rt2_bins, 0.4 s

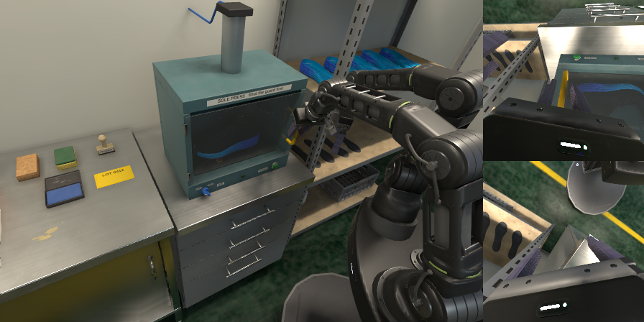R 273 -399 106, 0 0 -100, 0 100 0, 110. L 436 -280 189, 25 -43 -87, 86 51 0, 34. Camera 459 561 740, 14 -74 -66, -96 -26 8

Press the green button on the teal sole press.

0 128 128 128 128 128 128 0 128 162 117 110 117 127 176
